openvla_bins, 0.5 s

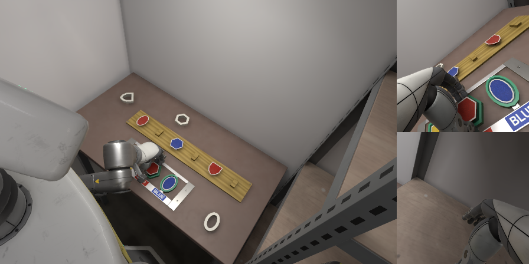R 449 303 644, -10 59 80, 70 -53 48, 104, tips 9 -10 133, 25 112 135, 7 113 135, -11 113 131. L -167 127 933, -11 58 81, -62 60 -51, 48, tips 13 -17 135, 26 -81 136, 7 -81 136, -11 -43 70. Camera 869, 10 -59 -80

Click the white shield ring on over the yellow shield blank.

128 128 128 128 128 128 255 128 128 128 128 128 128 128 128 128 128 128 128 129 123 120 128 128 128 149 127 134 128 128 121 128 128 121 128 128 128 129
